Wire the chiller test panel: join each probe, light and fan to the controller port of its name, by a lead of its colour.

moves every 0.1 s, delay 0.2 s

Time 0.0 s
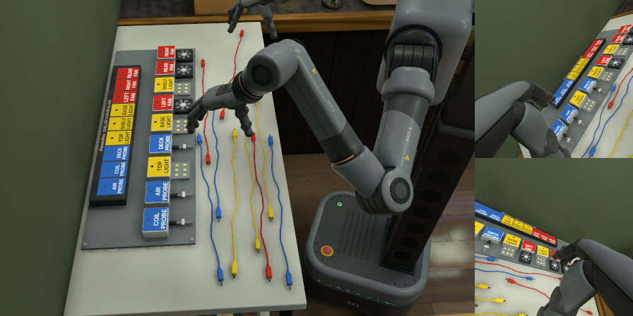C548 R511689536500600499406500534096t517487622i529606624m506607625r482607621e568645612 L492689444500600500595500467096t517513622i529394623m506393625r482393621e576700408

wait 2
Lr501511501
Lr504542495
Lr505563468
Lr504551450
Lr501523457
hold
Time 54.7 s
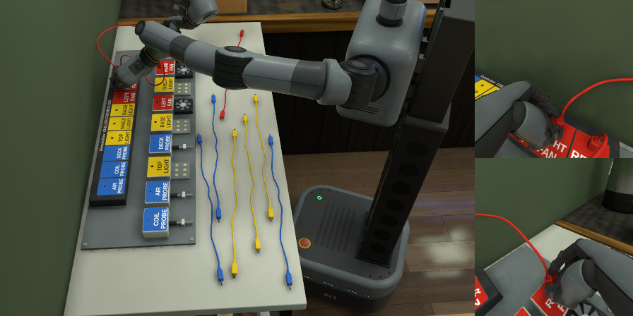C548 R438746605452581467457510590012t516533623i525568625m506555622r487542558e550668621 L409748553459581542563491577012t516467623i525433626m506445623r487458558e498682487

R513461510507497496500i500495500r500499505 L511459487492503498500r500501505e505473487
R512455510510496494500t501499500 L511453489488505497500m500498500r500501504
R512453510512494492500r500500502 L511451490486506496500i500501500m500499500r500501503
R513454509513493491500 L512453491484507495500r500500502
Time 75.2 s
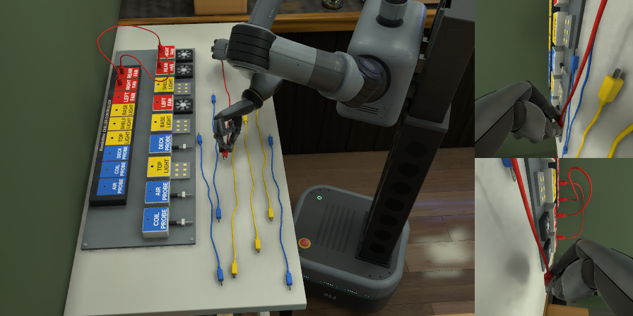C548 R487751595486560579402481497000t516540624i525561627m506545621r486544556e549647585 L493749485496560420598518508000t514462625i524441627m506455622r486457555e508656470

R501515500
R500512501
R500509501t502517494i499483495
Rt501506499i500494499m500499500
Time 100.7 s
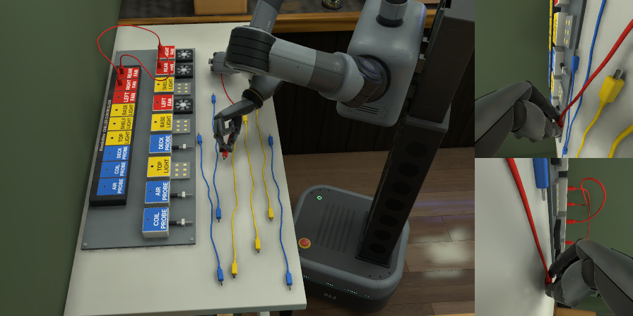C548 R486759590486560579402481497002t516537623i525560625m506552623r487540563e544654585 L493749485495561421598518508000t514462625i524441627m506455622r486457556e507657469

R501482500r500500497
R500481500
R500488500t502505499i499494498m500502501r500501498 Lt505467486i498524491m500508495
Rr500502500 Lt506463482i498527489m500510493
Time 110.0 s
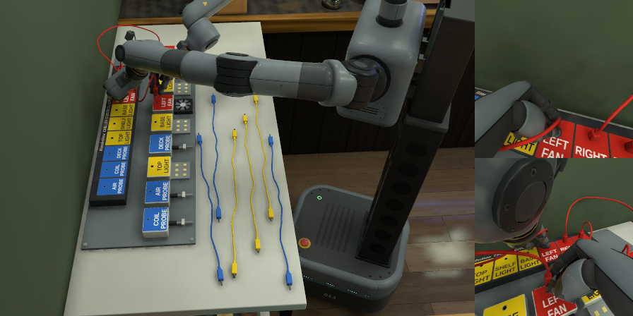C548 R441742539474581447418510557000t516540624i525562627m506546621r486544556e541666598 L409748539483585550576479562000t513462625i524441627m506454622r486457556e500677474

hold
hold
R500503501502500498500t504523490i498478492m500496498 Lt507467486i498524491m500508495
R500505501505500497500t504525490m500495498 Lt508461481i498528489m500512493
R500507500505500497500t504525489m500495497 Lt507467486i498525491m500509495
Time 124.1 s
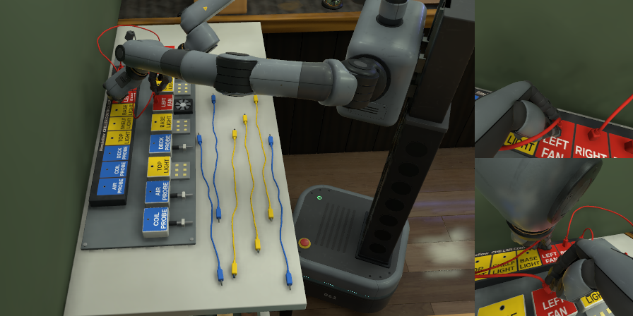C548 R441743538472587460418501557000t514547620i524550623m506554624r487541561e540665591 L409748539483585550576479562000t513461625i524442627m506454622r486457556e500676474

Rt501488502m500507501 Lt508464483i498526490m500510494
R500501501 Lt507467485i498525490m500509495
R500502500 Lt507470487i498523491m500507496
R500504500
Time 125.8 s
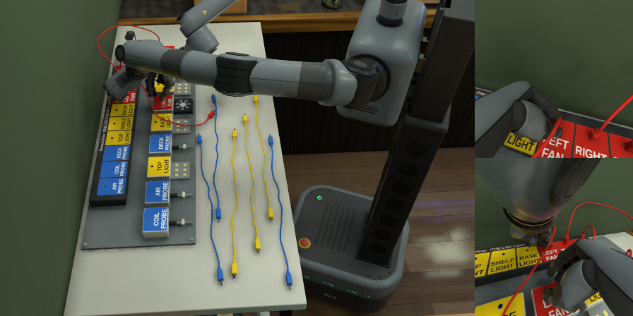C548 R440746538472587460418501557019t517529623i525564625m506565624r487540567e539667590 L409748539483585550576479562001t514463625i525439627m506453622r486457556e500677474

Lt500504499i500496498m500492501r500501502
Lt501508500i501494498m500486502r500502506
Lt502507499i500496498m500484502r500503506
R500500500 Lt502504499i500499499m500490501r500502506
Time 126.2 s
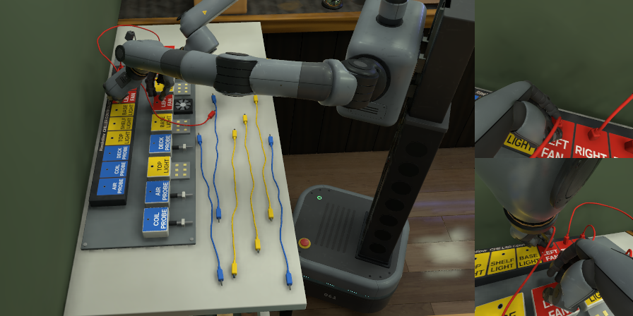C548 R440746538472587460418501557019t517529623i525564625m506565624r487540567e539667590 L409748539483585550576478562008t514466624i525436626m506448623r486457558e500677474

Li500501500m500496501r500501504
Lt501500500i500502500r500500503
Lr500500502
Lt501499500i500501500
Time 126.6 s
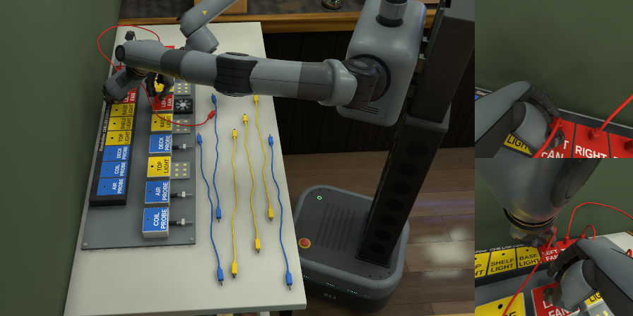C548 R440746538472587460418501557019t517529623i525564625m506565624r487540567e539667590 L409748539483585550576478562020t516472623i525434625m506435625r487460565e500677474

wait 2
R501498502 L500498498
R504491508501500499500 L501490492
R507481514502501498500 L502480486
R510471518504501497500 L503469481499501501500
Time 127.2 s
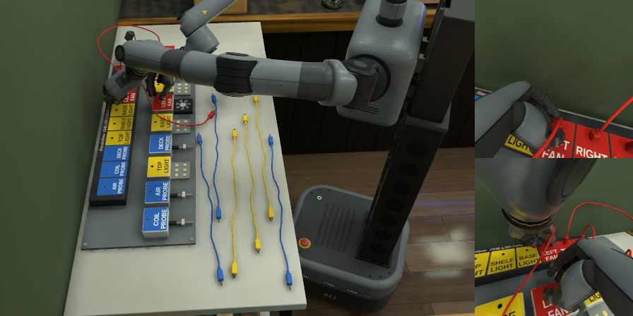C548 R441745539473588460418501557019t517529623i525564625m506565624r487540567e540666592 L409747538483585550576478562019t517471623i525435624m506435625r487460566e500676473

R511465520506502496500 L504462479
R510461520508502494500 L504456479498502500500
R508460519510503493500 L505453480497502500500
R508459520511504491500 L506452479497503501500
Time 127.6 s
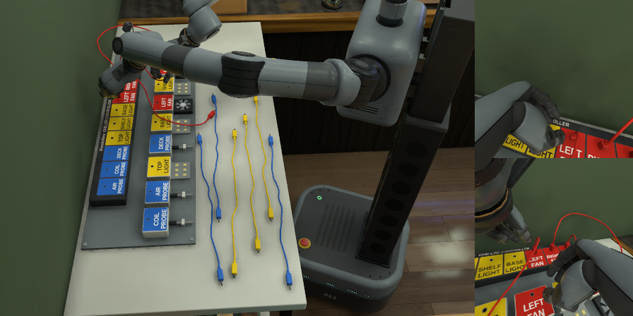C548 R445731547477592468420501560019t517529623i525564625m506565624r487540567e545657597 L411731529483585549577480561019t517471623i525435624m506435625r487460566e504669464

R510460520513504490500 L510454479497503501500
R513464519514504489500 L516460480497503501500e517482479
R514470517514504489500 L523467483497503501500
R516478516515504489500 L530476486496503500500
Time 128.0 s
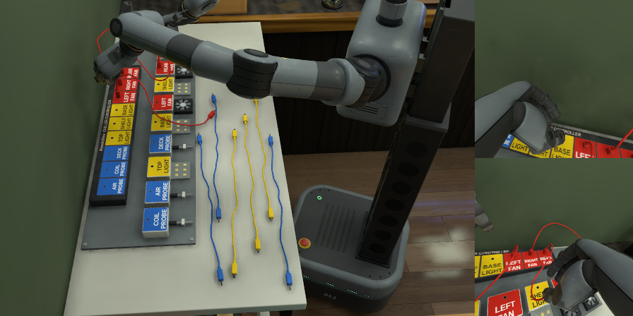C548 R450714557489599487424500565019t517529623i525564625m506565624r487540567e548650596 L415712521484587547580484558019t517471623i525435624m506435625r487460566e510661455

R518485515515504489500 L535484489496504500500
R521492514515505489500 L540493491497504501500
R523499514515505489500e503493485 L543500492497503501500
R525506514515505489500 L543505492497503500500
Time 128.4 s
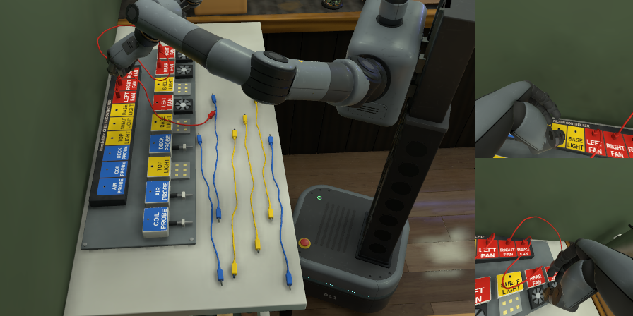C548 R458707564505600508428498569019t517529623i525564625m506565624r487540567e549647591 L430705515485589543583487555019t517471623i525435624m506435625r487460566e519657444

R525512513514504489500 L541508493497503500500
R522514512512503491500 L533508494497503500500
R516512509509503494500 L523507496497502500500
R508507505 L512504498
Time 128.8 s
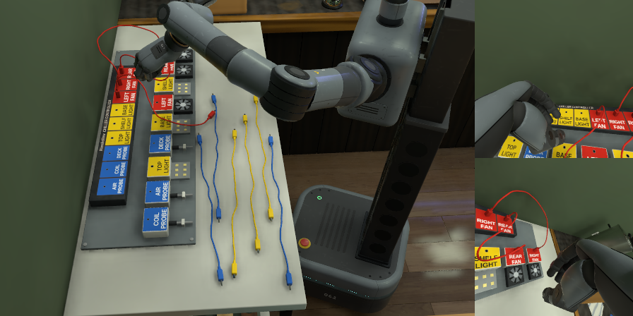C548 R468710570519595526431494573019t517529623i525564625m506565624r487540567e550645587 L445707513485590540585490552019t517471623i525435624m506435625r487460566e525658436

hold
R500500501500500499500
hold
hold
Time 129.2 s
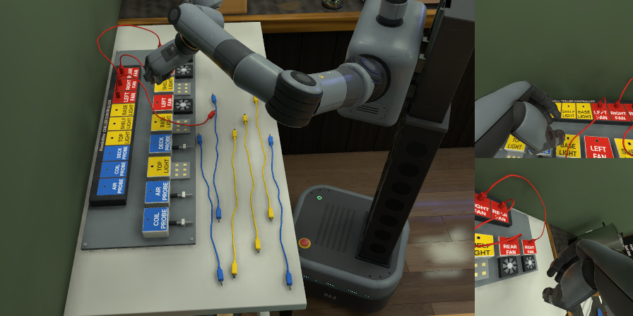C548 R471712572524592531433493574019t517529623i525564625m506565624r487540567e550645586 L450708512486591539585491551019t517471623i525435624m506435625r487460566e528659432

B500500502
B500500511
B500500526
R499500498 B500500544
L500500497 B500500558
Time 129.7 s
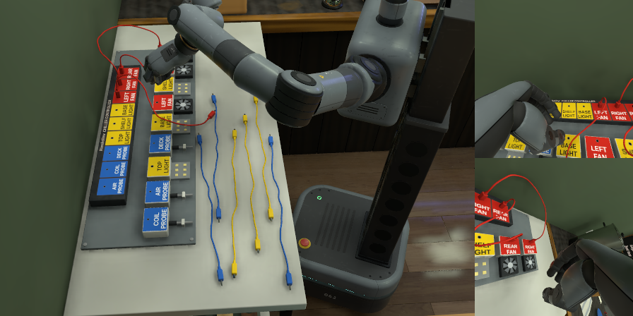C548 R470712570523592531432493573019t517529623i525564625m506565624r487540567e548645584 L450708509485591538585491553019t517471623i525435624m506435625r487460566e531659430

L500500496 B500500567
R501499498 L501500497 B500500571
B500500570
B500500566
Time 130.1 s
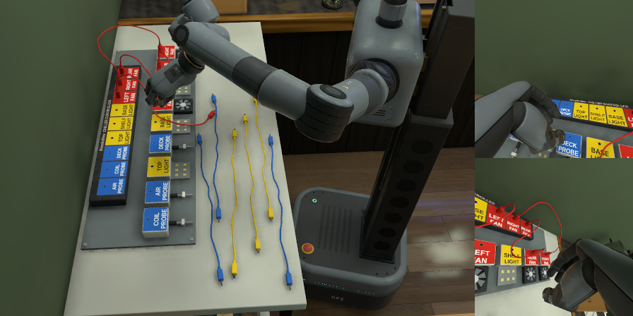C548 R464713544518592535420493560019t517529623i525564625m506565624r487540567e538646571 L455708481479591535574491567019t517471623i525435624m506435625r487460566e550659417

R500500501 B500500557
L500500501 B500500545
B500500530
L499500503 B500500514
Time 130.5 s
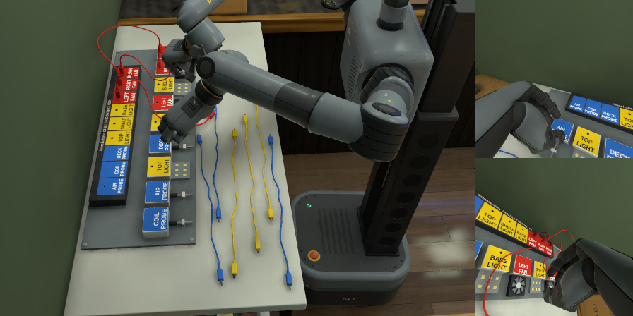C548 R464712516511592537410493544019t517529623i525564625m506565624r487540567e531646557 L466708452473591531560491579019t517471623i525435624m506435625r487460566e570659408

R499500504 L499499504
hold
hold
R501500499
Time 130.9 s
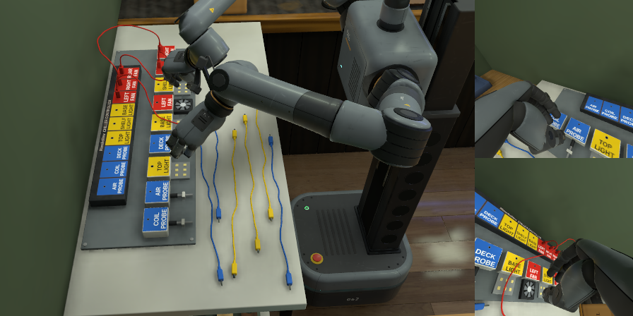C548 R464712511509592538409493540019t517529623i525564625m506565624r487540567e531646556 L469708447472591530557491582019t517471623i525435624m506435625r487460566e573659407

L500500499
hold
hold
R504506507504501499500 L508502502499501500500
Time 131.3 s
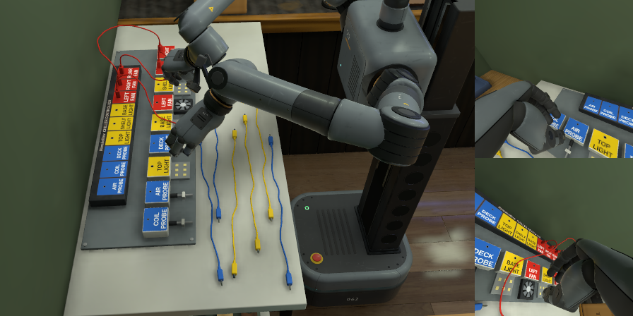C548 R464712511509592538409493540019t517529623i525564625m506565624r487540567e531646556 L469708448472591530557491581019t517471623i525435624m506435625r487460566e572659407

R510514513508502498500 L517505503498502500500
R515523518512503497500 L523507503498502500500
R517530520515504497500 L525508504498502500500
R517536522517504496500 L523510503497503499500
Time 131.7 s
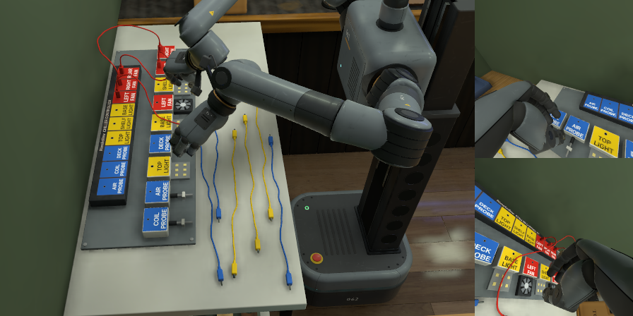C548 R467716515512589544409491541019t517529623i525564625m506565624r487540567e530647555 L473709449472592529559493581019t517471623i525435624m506435625r487460566e577660405

R515539522516504496500 L520511502497503499500
R514542520516504496500 L517514501497503499500
R513543517515504497500 L514517501497503499500
R510540513512503497500e490532488 L510520500498503499500
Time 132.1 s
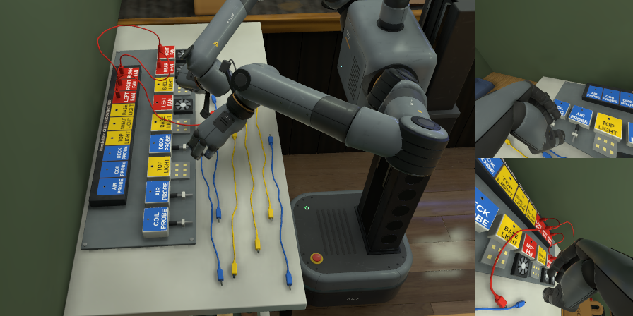C548 R474732525519575563411486544019t517529623i525564625m506565624r487540567e528655549 L483714449474593526562496579019t517471623i525435624m506435625r487460566e583663403

R506536510510503498500e490533492 L507521500498502500500
R503528506507502498500 L503519501
R501519503504501499500 L501516501
R500510501 L501509500
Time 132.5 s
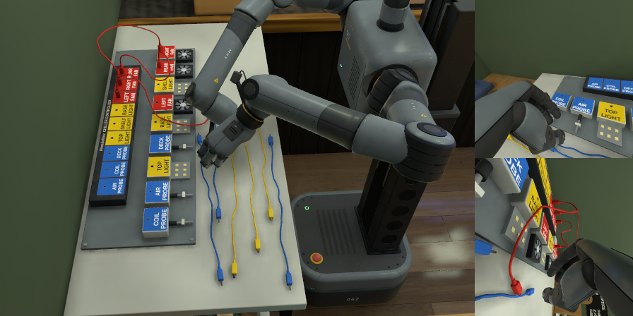C548 R478748531526562574413482546019t517529623i525564625m506565624r487540567e524668544 L487722450475594524565498576019t517471623i525435624m506435625r487460566e584664402

hold
R500499500500500500500
R500499500 L500499501500501499500
hold
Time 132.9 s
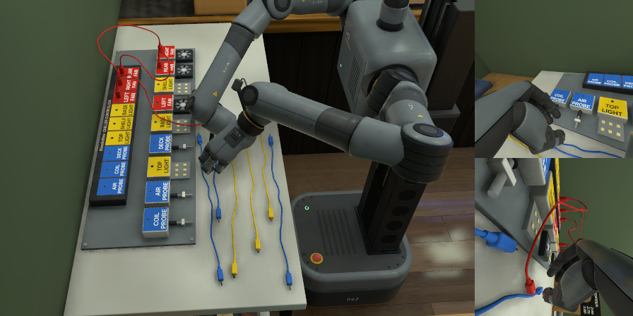C548 R478751531526560575413481546019t517529623i525564625m506565624r487540567e524671543 L487726449475594524564498576019t517471623i525435624m506435625r487460566e584665402

L500500500500500500500
hold
hold
R501502499500503500500
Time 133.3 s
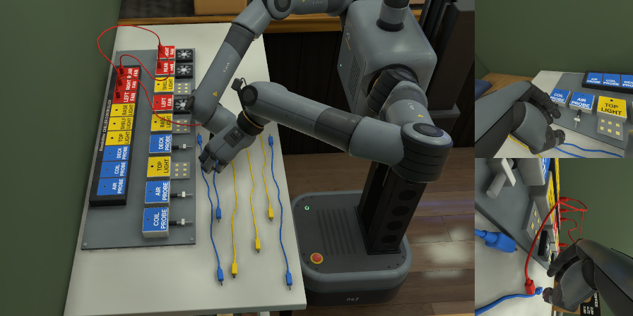C548 R478751531527560575413481546019t517529623i525564625m506565624r487540567e524671543 L487726450476594524565498576019t517471623i525435624m506435625r487460566e584665402

R500504498500505500500
R500509498500506500500
R500512498500507500500
R501512499500505500500
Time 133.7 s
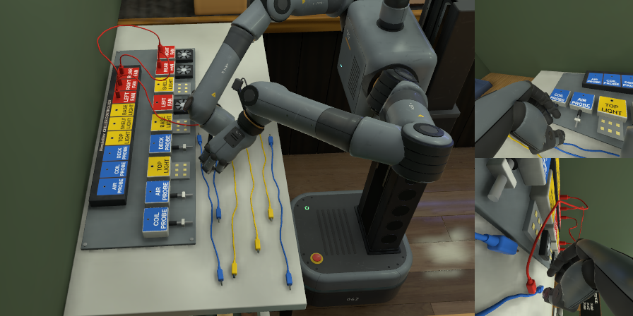C548 R478752530530560574415481550019t517529623i525564625m506565624r487540567e523674542 L487726450476594524565498576019t517471623i525435624m506435625r487460566e584665402

R500510500500502500500
R500508500500501500500
R500506500t500502500i500497500m500497500
R500505500t500504500i499494500m500495500
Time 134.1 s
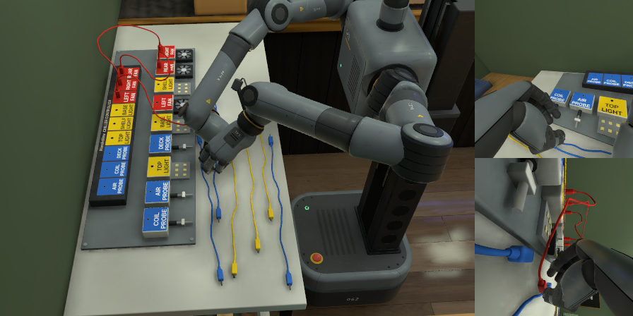C548 R478757530535560572418481555019t517529623i525564625m506565624r487540567e523680541 L487726450476594524565498576019t517471623i525435624m506435625r487460566e584665402

R500504500m500495500
Rt501504500i499494500m500495500
Rt500504500i499494499m500495500
Rt500499500i500498499m500495500
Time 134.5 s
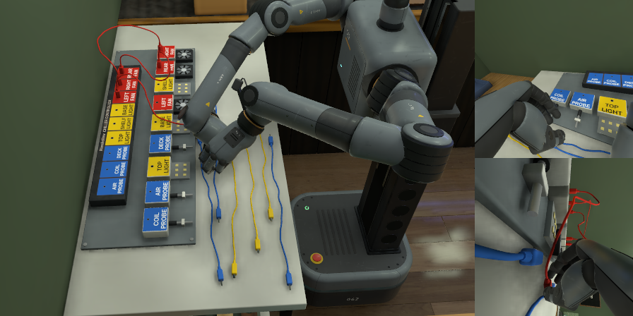C548 R478759530535560572419481555011t517532623i525560625m506560625r487540567e523681541 L487726449476594524565498576019t517471623i525435624m506435625r487460566e584665402

Ri500498499m500495500
Rt501502500i500496499m500500499
Rt501507499i499494499m500499499r500500499
Rt501511498i499492498m500498499r500500497
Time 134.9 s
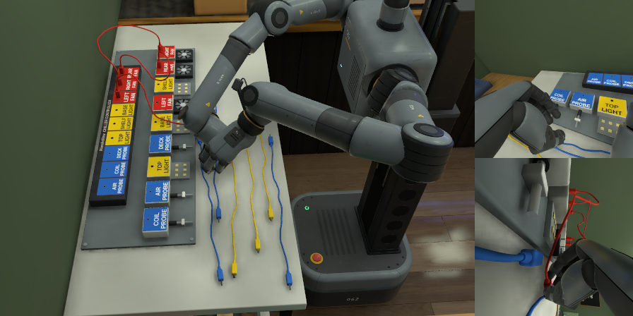C548 R478759530535560572419481555008t516532624i525559625m506554625r487540567e523681541 L487726450476594524565498576019t517471623i525435624m506435625r487460566e584665402

Rt501511497i499491497m500497499e498502503
R501500501r500500497
R501497501t502510497i499490497m500497499r500500497
R501492500m500498499r500500497e498495505
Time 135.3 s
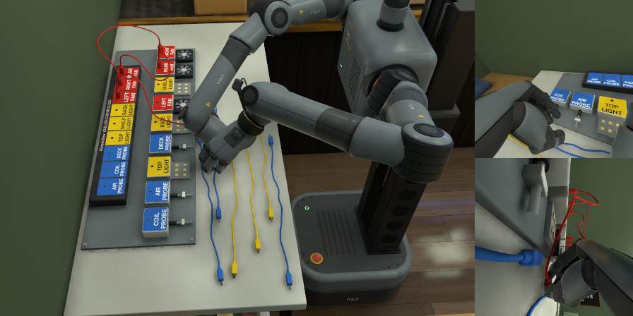C548 R478759530534560572419481555003t516536623i525559626m506552623r487540564e522681542 L487726450476594524565498576019t517471623i525435624m506435625r487460566e584665402

R500486500t503506498i499491497m500500501r500500497
R500482500t503503499i499492497m500502501r500500497
R500481500i499492498r500501498
R501487500t502506499i499494498r500502499
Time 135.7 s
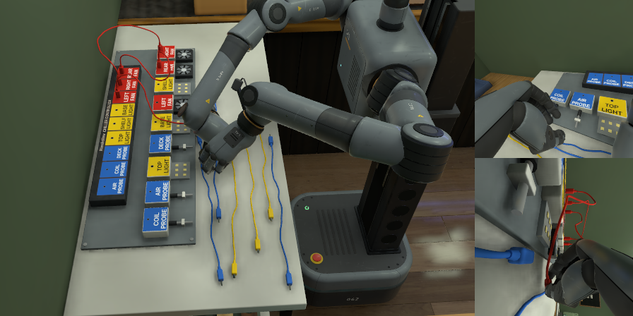C548 R479755530535560572419481555003t516535623i524558626m506551623r487540560e522678543 L487726450476594524565498576019t517471623i525435624m506435625r487460566e584665402

Rr500501501
R500500500
hold
hold
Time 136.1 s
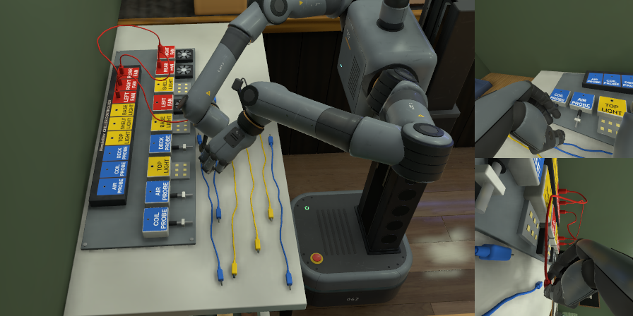C548 R479750530535560572419481555005t516534624i524557625m506552624r487542559e522675544 L487726450476594524565498576019t517471623i525435624m506435625r487460566e584665402

hold
R498494502497500502500t502511497i499492497m500498499
R495489503493500504500t503517494i499488496m500495497
R493483504489500507500t504520493i499486495m500494497r500501498 L500499501
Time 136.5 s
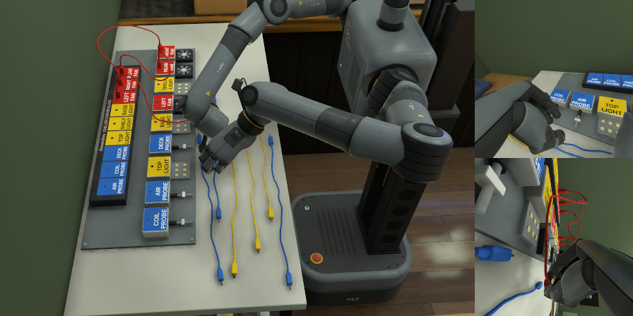C548 R479751530535561572419481555005t516534624i524558625m506552624r487541560e522676544 L487726450476594524565498576019t517471623i525435624m506435625r487460566e584665402

R492480505487501508500
R491477506485501509500t505520492i499483493m500497498r500501498
R490476506484501509500t505524490i498480492m500496498r500500498
R489476506484501509500t506527488i498479491m500494497
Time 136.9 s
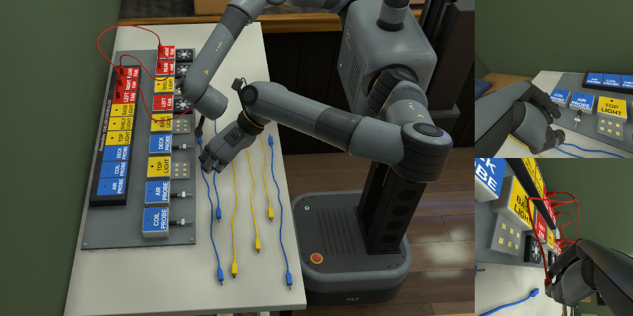C548 R474742531527577558421483559000t515537623i524558626m506547621r487542558e521663554 L487725450476594524565498576019t517471623i525435624m506435625r487460566e584665402

R489477507484501510500t507530486i498477490m500492496r500500499
R488478507484501510500m500493496
R488479507484501509500t507526489i498478491m500495497
R487481507484501509500
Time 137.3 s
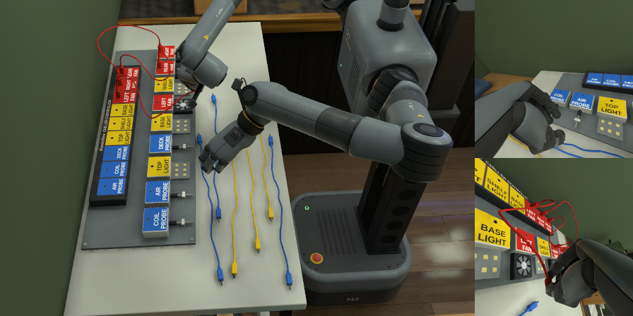C548 R469733533515592537424487564000t515538623i524558626m506545620r486542557e523652568 L487726450476594524565498576019t517471623i525435624m506435625r487460566e584665402

R487481507483501510500
R486482507483501510500t506523490i498479491m500497498
R485484507484500510500t506516494i499483493m500500499r500501499
R484486507484500510500
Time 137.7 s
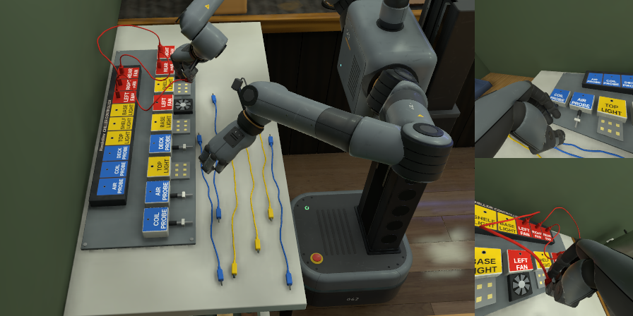C548 R463725535502599513427492567000t515537623i524559626m506546621r486542557e526646582 L487726450476594524565498576019t517471623i525435624m506435625r487460566e584665402

R483489506484501510500t506521492i498481492m500498499
R482492507484501510500t505517494i499483494m500499500
R481495507483501510500e506502523
R479500506483501510500r500500501
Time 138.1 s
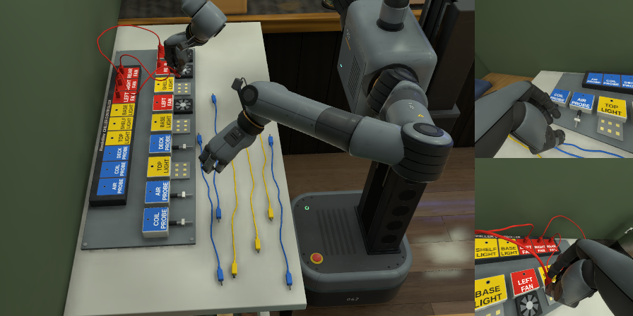C548 R455720537487599489428498569000t515537623i524558626m506546621r486543556e529645594 L487725450476594524565498576019t517471623i525435624m506435625r487460566e584665402

R478506506484501509500
R478517506484501509500t506519493i498482493m500498499
R479527506484501510500
R485534504487501508500t506523491i498480492m500496498
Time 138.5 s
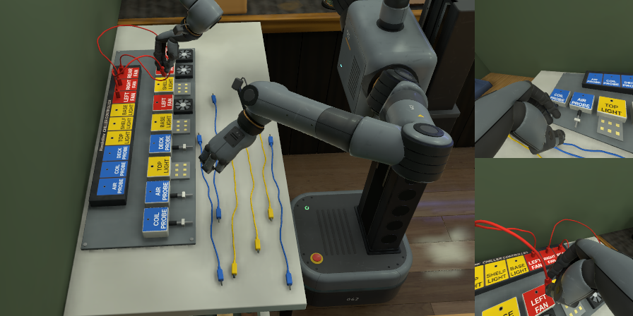C548 R445723539473590466428505570000t516537623i524558626m506546621r486543557e530649602 L487725450476594524565498576019t517471623i525435624m506435625r487460566e584665402

R491536502491500506500t507527488i498478490m500495497
R497531501495500503500t507530486i498476489m500493496
R499524500498500502500t508534483i498474487m500492495
R500516500t507528488i498477490m500496497r500500499e495504495
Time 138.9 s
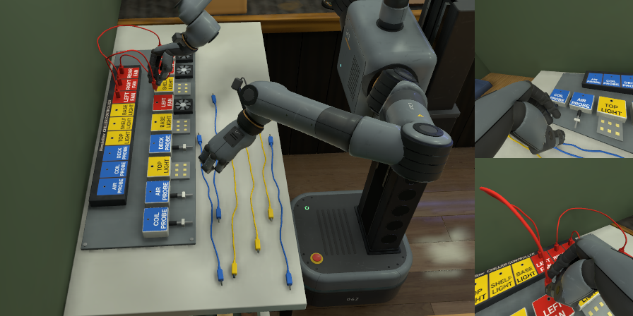C548 R440737540466582454428509569000t515537623i524558626m506545620r486543557e527655605 L487725450476594524565498576019t517471623i525435624m506435625r487460566e584665402

R500510500t507520492i498481492m500499499e497501495
R501505500t504519493i499484494m500499500
Rm500499500
hold
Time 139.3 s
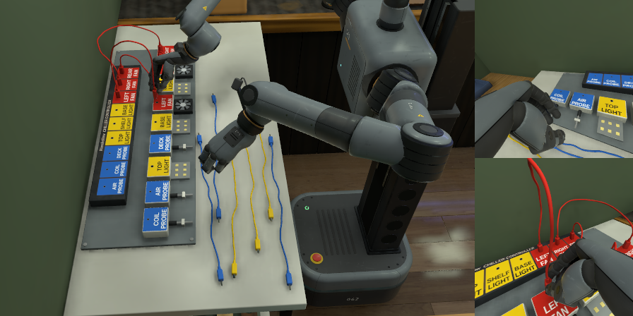C548 R440742540465581453428508569000t516537623i524559626m506545620r486543556e525657603 L487726450476594524565498576019t517471623i525435624m506435625r487460566e584665402

hold
Rt505524491i498482493m500496498r500500501
Rt505527488i498479492m500495497
R500499501t506529487m500494497
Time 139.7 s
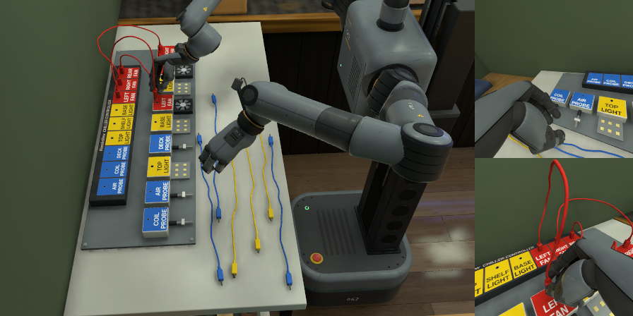C548 R440742540465581453428508569000t515537623i524559626m506546621r486543556e525657603 L487726450476594524565498576019t517471623i525435624m506435625r487460566e584665402

Rt505523491i498481493m500497498r500500499
Rm500496498
Rt505527488i498478492m500494497
Rt506529487i498477491m500493496r500500501
